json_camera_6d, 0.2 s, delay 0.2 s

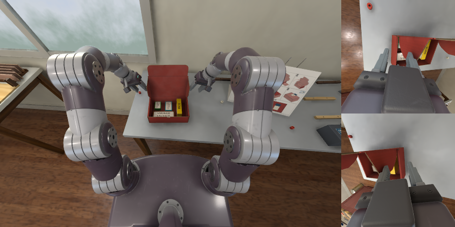R 150 -149 719, -32 35 88, 95 10 31, 51. L -178 -148 719, 32 33 89, 95 -10 -31, 50. Base. Head 0 57. Camera 718, 0 -54 -84
{"right": {"position": [0.150, -0.149, 0.719], "rotation": [-0.015, -0.931, 0.365, 0.946, 0.104, 0.306], "gripper": 0.051}, "left": {"position": [-0.178, -0.148, 0.719], "rotation": [0.015, -0.940, 0.341, 0.946, -0.097, -0.309], "gripper": 0.050}, "base": [0.000, 0.000, 0.000], "head": [0.001, 0.995]}

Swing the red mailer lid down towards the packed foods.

{"right": {"position": [0.163, -0.180, 0.738], "rotation": [0.020, -0.946, 0.324, 0.948, 0.122, 0.295], "gripper": 0.072}, "left": {"position": [-0.191, -0.180, 0.738], "rotation": [-0.026, -0.949, 0.315, 0.949, -0.122, -0.289], "gripper": 0.072}, "base": [0.000, 0.000, 0.000], "head": [0.001, 0.994]}
